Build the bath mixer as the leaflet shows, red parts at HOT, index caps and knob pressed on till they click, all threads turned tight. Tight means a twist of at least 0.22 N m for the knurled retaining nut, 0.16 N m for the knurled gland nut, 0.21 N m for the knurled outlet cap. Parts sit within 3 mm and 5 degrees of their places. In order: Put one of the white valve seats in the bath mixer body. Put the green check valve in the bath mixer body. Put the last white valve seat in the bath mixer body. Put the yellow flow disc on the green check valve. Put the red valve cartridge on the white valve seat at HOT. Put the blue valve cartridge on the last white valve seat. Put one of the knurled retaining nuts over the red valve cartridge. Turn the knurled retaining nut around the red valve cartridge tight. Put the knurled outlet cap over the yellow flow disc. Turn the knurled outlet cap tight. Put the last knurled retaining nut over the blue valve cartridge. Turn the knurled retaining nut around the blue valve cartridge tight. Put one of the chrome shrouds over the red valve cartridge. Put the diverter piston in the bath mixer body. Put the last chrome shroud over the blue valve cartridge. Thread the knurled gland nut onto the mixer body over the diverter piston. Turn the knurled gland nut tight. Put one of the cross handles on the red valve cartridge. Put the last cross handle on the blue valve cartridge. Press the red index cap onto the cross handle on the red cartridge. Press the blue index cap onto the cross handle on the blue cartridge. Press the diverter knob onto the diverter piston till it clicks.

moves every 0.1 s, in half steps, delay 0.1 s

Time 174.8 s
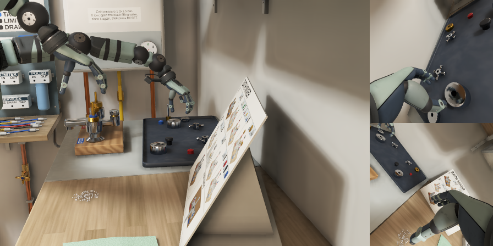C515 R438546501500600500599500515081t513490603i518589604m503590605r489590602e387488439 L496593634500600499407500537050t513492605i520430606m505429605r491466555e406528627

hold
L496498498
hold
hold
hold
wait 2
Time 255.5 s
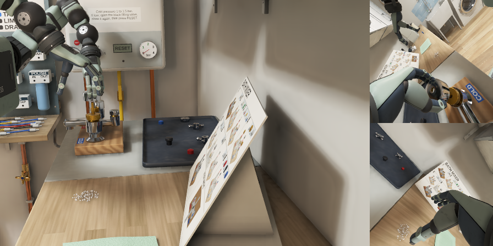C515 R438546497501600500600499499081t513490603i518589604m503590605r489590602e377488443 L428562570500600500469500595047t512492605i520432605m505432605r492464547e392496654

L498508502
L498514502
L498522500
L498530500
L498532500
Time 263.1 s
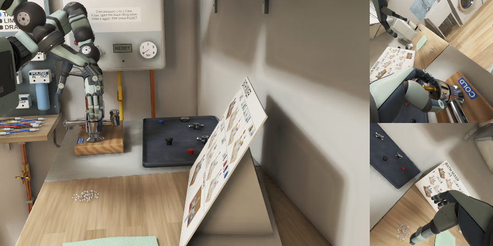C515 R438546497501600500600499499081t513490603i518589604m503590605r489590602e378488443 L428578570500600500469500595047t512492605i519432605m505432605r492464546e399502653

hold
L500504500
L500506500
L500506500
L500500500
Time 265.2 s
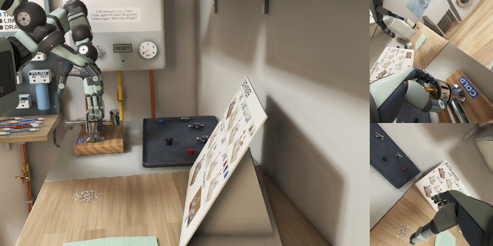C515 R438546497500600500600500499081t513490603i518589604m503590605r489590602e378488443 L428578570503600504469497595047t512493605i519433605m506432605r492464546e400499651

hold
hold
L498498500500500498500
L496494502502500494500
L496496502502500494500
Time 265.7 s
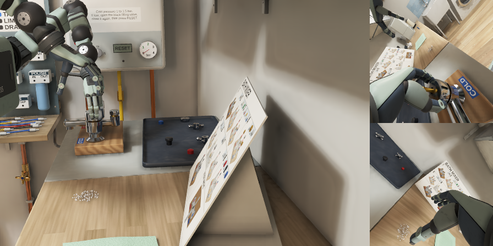C515 R438546497501600500600499499081t513490603i518589604m503590605r489590602e378488443 L428578570504600504469498595047t512492605i519433605m506432605r492464546e400499651

L496502500500500496500
L498506500
L498506500
L498506500
L498508500
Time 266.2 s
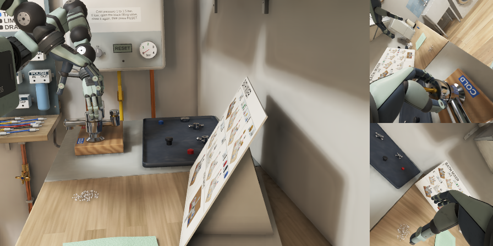C515 R438546497501600500600499499081t513490603i518589604m503590605r489590602e377488443 L428579570507600504469498595047t512492605i519433605m505432605r492464546e400499651

hold
L498498500
hold
hold
hold
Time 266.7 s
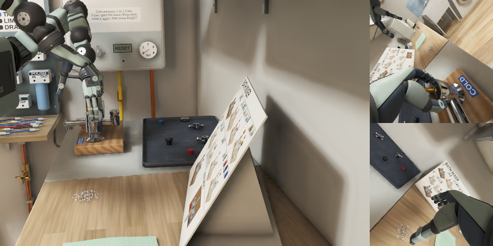C515 R438546497501600500600499499081t513490603i518589604m503590605r489590602e378488443 L428579570507600504469498595047t512492605i519433605m505432605r492464546e400500651

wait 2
Lt500486499i500506500m500507499
Lt500495500i500502500m500503500
Lt500501500i500499500m500499500
hold
Li500499500m500499500
Lt500501500i500499500m500499500
Lt500502500i500497500m500497500
Lt500503500
Lt500502500
L496498500t500499500i500497500m500498500r500501504
Li500498500
Lr500501504
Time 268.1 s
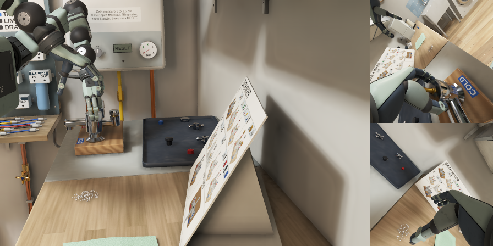C515 R438546497501600500600499499081t513490603i518589604m503590605r489590602e377488443 L428579570507600504469498595056t512496605i520427606m506427605r492464548e400500651

Lr500501505
hold
Lr500501504
L498496502
L500480502
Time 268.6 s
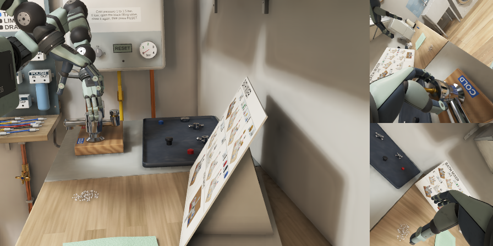C515 R438546497501600500600499499081t513490603i518589604m503590605r489590602e377488443 L428579570507600504469498595056t513495605i520427606m506427605r492466555e400499651

L502462506500498500500m500501500
L520458526498490500500t500496500i500504500m500505500
L544462552498484500500
L562484572498478502500m500505500
L572506584498472502500t500496500i500503500
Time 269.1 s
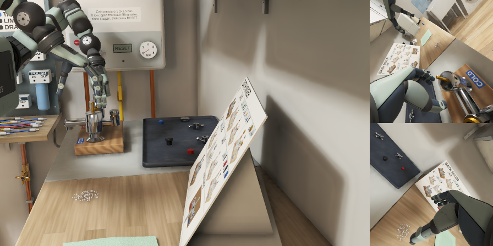C515 R438546496501600500600499499081t513490603i518589604m503590605r489590602e377488443 L435570577507600504461499592049t513492605i520430606m506431605r492466555e393498655

L576520588498472500500t500500499i500500499m500501500
L576524586498472500500t500495500i500503500m500503500r500500499
L574524584498472500500t500499500i500501500m500501500r499500500
L574524586498472500500t500496500i500502500m500502500e504530512
L574526586498472500500t499500500m500499500r500500501
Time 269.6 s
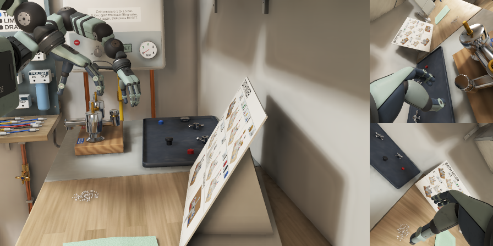C515 R438546497501600500600499499081t513490603i518589604m503590605r489590602e377488443 L456577601504600503438500578043t513489605i520433605m505434605r491466555e389506662

L574526586498472500500t499500500
L574524584498472500500t500501500
L572524584498472500500
L574524584498472500500i500499500
L574524584500472500500
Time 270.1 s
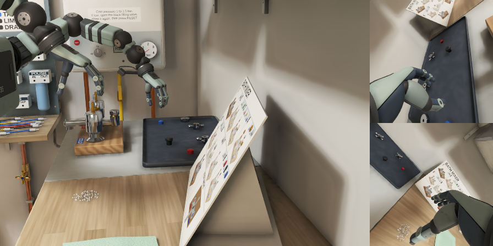C515 R438546497501600500600499499081t513490603i518589604m503590605r489590602e378488443 L476584625502600501419501559043t512488605i520433605m506433605r492466556e394512662

L574524584500472502500
L572524582498472502500
L566524574498474500500
L556524562500478498500
L538526544500486498500
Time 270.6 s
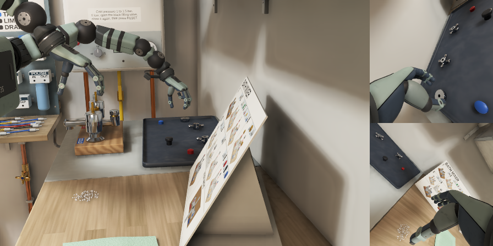C515 R438546497501600500600499499081t513490603i518589604m503590605r489590602e377488443 L496592647500600500407500537043t512489605i520433605m506433605r492466556e406518654

L522526526500492500500
L508516512
L500504502502498498500
hold
L498496498
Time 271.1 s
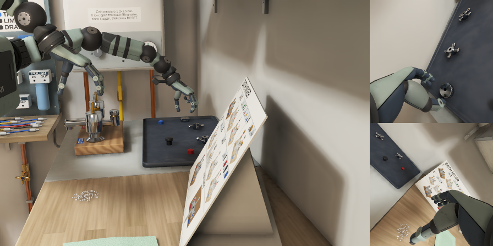C515 R438546497501600500600499499081t513490603i518589604m503590605r489590602e377488443 L501597653500600500405500531043t512489605i520433605m506433605r492466556e412524650

hold
hold
hold
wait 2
L496496498
hold
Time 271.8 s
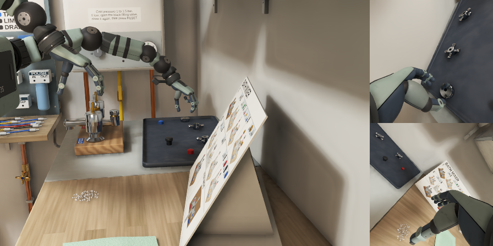C515 R438546497500600500600500499081t513490603i518589604m503590605r489590602e377488443 L501596653500600500405500531043t512489605i520433605m506433605r492466556e412524650

hold
hold
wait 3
L496514492
L494532486
L494538486
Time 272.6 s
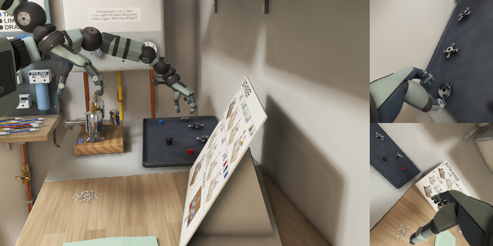C515 R438546497501600500600499499081t513490603i518589604m503590605r489590602e377488443 L500599652500600500405500531043t512489605i520433605m506433605r492466556e412525650

L496532492t500498500i500502500m500502500
L498518496t500495500i500505500m500505500
L498506498
Lt500495500i500505500m500505500
Lt500496500i500505500m500505500
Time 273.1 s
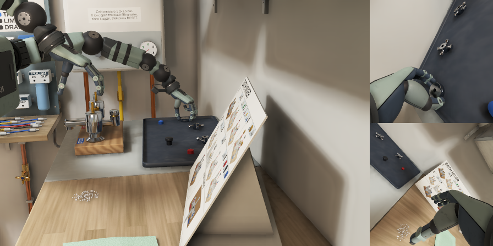C515 R438546497500600500600500499081t513490603i518589604m503590605r489590602e377488443 L500605650500600500405500531035t513485605i520437605m505438605r492466556e413528649

Lt500496500m500505500
Lt500501500i500502500m500499500
L498498500t500494499m500502499r500500499
Lt501487497i500504499m500505498r500500497
Lt501483496i499506499m499508498
Li499507499
Lt501485496i499508498m500509497r500500498
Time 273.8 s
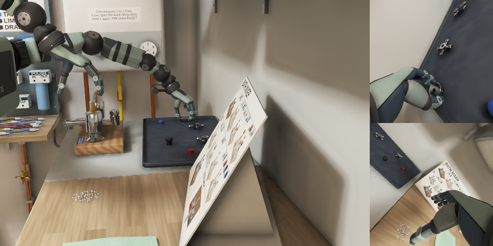C515 R438546497501600500600499499081t513490603i518589604m503590605r489590602e377488443 L500605650500600500405500531029t513482604i520440605m505440605r492466554e413528649

Lr500500498
L496496498t501489498i499506499m500506498r500500498
L492480496500502502500r500500498
L484460490500504500500t501489498i499505499r500500498
L464444474500512500500r500500498e468462528
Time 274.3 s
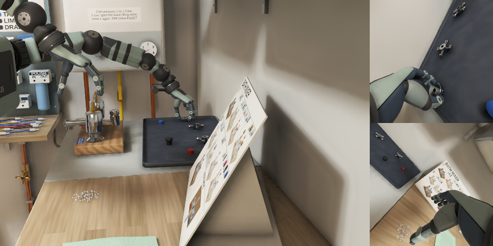C515 R438546497500600500600500499081t513490603i518589604m503590605r489590602e377488443 L500604650499600500405499532029t513482604i520441605m505441605r492466551e412527650

L440440458500520500500
L424442446500526500500r500499498
L414448440500530502500t501487497i500506498m500507498
L410452436500532502500t501485497i500506499
L412452434500532502500i499507499m500508498r500499499
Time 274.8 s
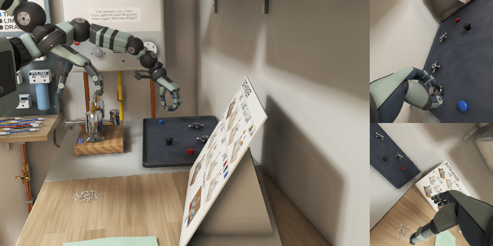C515 R438546497501600500600499499081t513490603i518589604m503590605r489590602e377488443 L484589638500600500413500550028t513482604i520441605m505441605r492465548e399515660

L412454432498532502500
L410454432498534502500t500485496
L410454434500534502500
L410452434500532500500e464496514
L410452432500532500500
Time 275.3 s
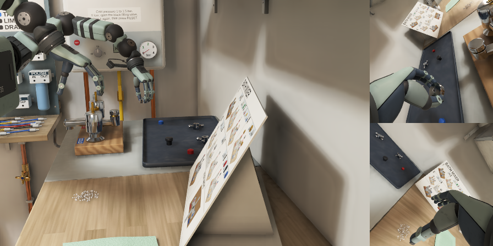C515 R438546497500600500600500499081t513490603i518589604m503590605r489590602e377488443 L460576620500600500432500574027t512481604i520441605m505441605r492464547e384510667

L410454434500532502500
L410454432500532502500
L412454432498532502500
L418460438498530502500
L426468446500528502500
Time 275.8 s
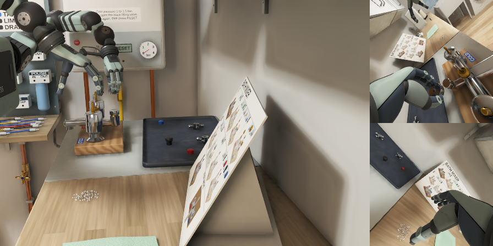C515 R438546497500600500600500499081t513490603i518589604m503590605r489590602e378488443 L437564602500600500457500590027t512481604i520441605m505440605r492464547e376508669

L444484460500522502500
L464498474500512502500
L482502486500506502500t501488497i499506498m501507497
Lt501490498i499505499m501506498
L498498500
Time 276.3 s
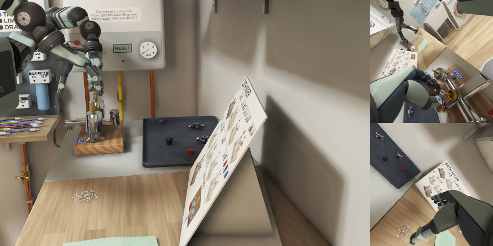C515 R438546497501600500600499499081t513490603i518589604m503590605r489590602e378488443 L424560593499600500473500596028t512481604i520441605m505441605r492464547e375506668

hold
hold
hold
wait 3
L498500500498500500500
L498500500494500502500
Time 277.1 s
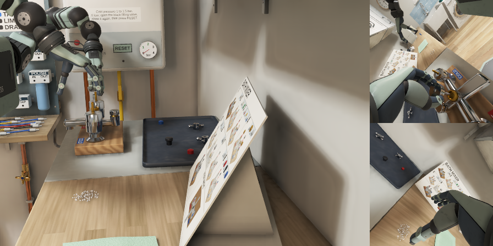C515 R438546497501600500600499499081t513490603i518589604m503590605r489590602e378488443 L424560593499600500473500596028t512482604i520441605m506441605r492464547e375506668

L498502500490500504500
L498504500
L498508500
L496510498
L496510498
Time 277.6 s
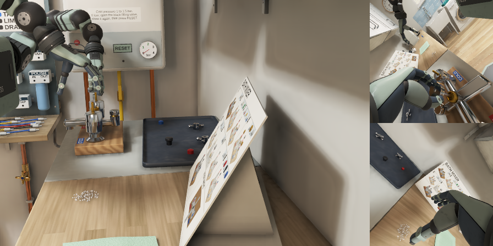C515 R438546497501600500600499499081t513490603i518589604m503590605r489590602e378488443 L424562593497600495473504596028t512482604i520441605m506441605r492464547e375508670

L498510500
L498510500
L498510500
L498510500
L498510498
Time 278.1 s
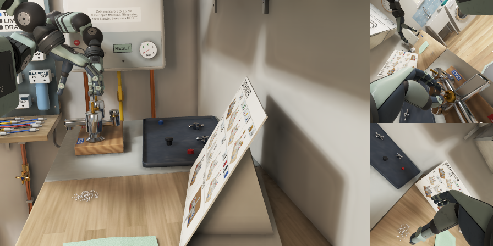C515 R438546497501600500600499499081t513490603i518589604m503590605r489590602e378488443 L424565593497600495473504596028t512482604i520441605m506441605r492464547e375509670

L498510498
L498512500
L498512500
L498510500
L496508500
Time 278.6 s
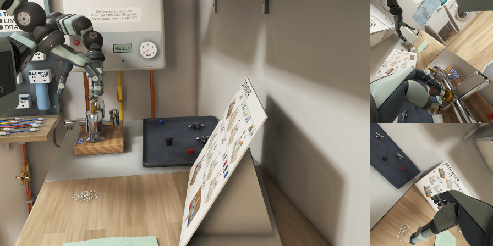C515 R438546497501600500600499499081t513490603i518589604m503590605r489590602e378488443 L424568593497600495473504596028t512482604i520441605m506441605r492464547e376510670

L496510498
L498510498
L498510500
L498510500
L498510500
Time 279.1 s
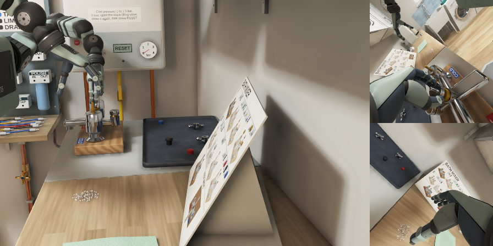C515 R438546497501600500600499499081t513490603i518589604m503590605r489590602e378488443 L424571593497600495473504596028t512482604i520441605m506441605r492464547e377511670

L498510500
hold
hold
hold
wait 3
L498500500498500500500
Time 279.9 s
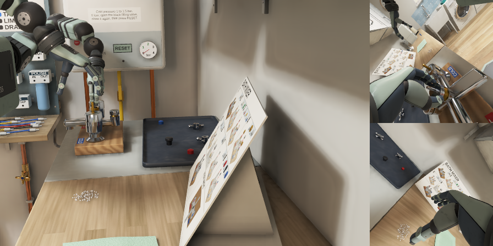C515 R438546497501600500600499499081t513490603i518589604m503590605r489590602e378488443 L424573593497600495473504596028t512482604i520441605m506441605r492464547e377512670

L498502500496500502500
hold
L498504498
L496506498
L496508500
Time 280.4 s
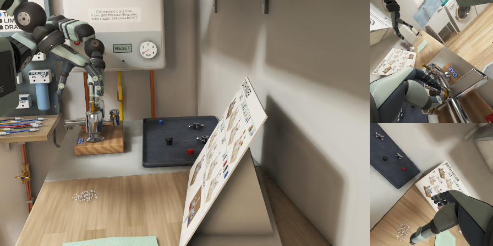C515 R438546497501600500600499499081t513490603i518589604m503590605r489590602e378488443 L424574592496600493473505596028t512482604i520441605m506441605r492464547e377513670

L498508500
L498506500
L498504500t502489498m499505499
hold
L498498500t502488498
Li499506498m500506498
